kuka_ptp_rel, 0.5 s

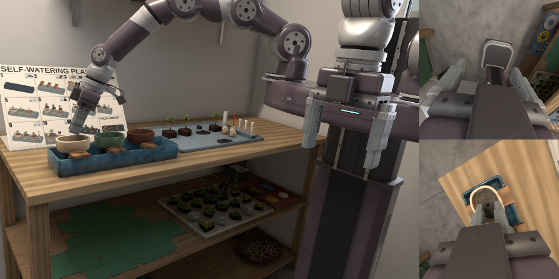R joints 38 64 11 59 19 26 -37, 556 -529 124, 36 -10 -93, -28 -96 -1, 23. L joints -4 13 21 116 0 30 4, 379 167 251, 0 0 -100, 0 -100 0, 94. Torso joints 842. Base. Camera 850 384 380, -65 -71 -27, -76 65 10

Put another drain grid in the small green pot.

R: PTP_REL {A1 10.55, A2 -14.59, A3 8.38, A4 16.37, A5 4.93, A6 -6.07, A7 -2.77}
L: PTP_REL {A1 0.02, A2 0.14, A3 -0.02, A4 -0.15, A5 0.01, A6 0.07, A7 -0.03}
